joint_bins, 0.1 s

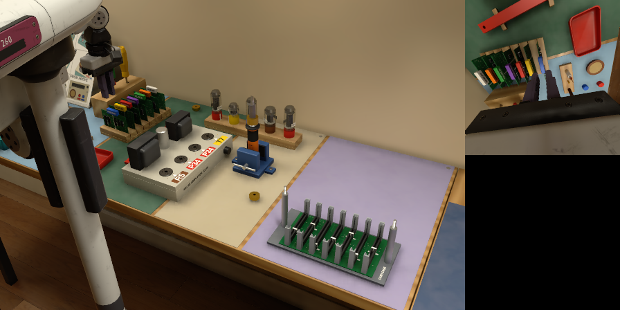R joints -69 95 87 106 85 91 71, 709 136 149, 1 1 -100, -95 31 0, 14. Torso joints 646. Base. Camera -398 -576 751, 80 25 -55, 27 -96 -4

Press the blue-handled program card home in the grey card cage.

127 126 131 129 131 126 128 33 128 128 128 128
